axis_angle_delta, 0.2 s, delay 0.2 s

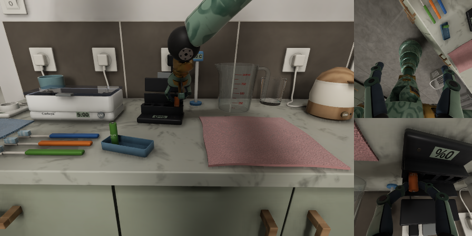R 465 -421 59, 47 -34 -82, 59 81 0, 10, tips 0 -10 96, 0 11 97. L 357 -31 352, 0 0 -100, 0 -100 0, 83, tips 0 50 96, 0 -49 97. Camera 101 -66 196, 67 -65 -35, -70 -72 0

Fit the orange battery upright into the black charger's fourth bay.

right position: 0.0 0.0 0.0; gripper: 2.1; thumb: 0.0 -0.6 0.0; index: 0.0 0.6 0.0
left position: 0.0 0.0 0.0; rotation: -0.73 -0.68 -0.08 0.1
